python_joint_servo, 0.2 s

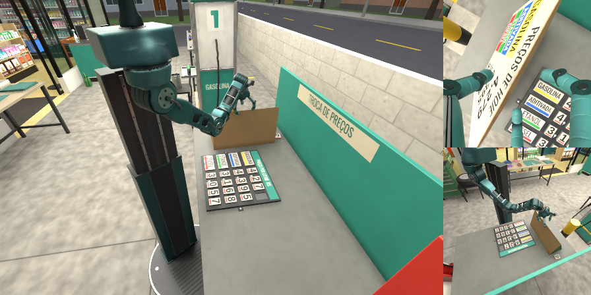R joints -104 41 86 26 -79 136, -106 578 273, -6 33 -94, 85 -49 -22, 84, tips 0 -50 152, 43 25 153, -43 25 153. Torso joints 811. Base. Camera 674 -216 819, -63 50 -60, 63 77 -2
arm.servo_j([-1.809, 0.723, 1.498, 0.461, -1.375, 2.378])
arm.gripper.move(0.084)
arm.move_thumb(0.000, -0.050, 0.152)
arm.move_index(0.043, 0.025, 0.153)
arm.move_middle(-0.043, 0.025, 0.153)
torso.move(0.811)
base.move(0.000, 0.000, 0.000)

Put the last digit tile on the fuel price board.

arm.servo_j([-1.811, 0.708, 1.447, 0.466, -1.315, 2.348])
arm.move_thumb(0.000, -0.050, 0.153)
arm.move_middle(-0.044, 0.025, 0.153)
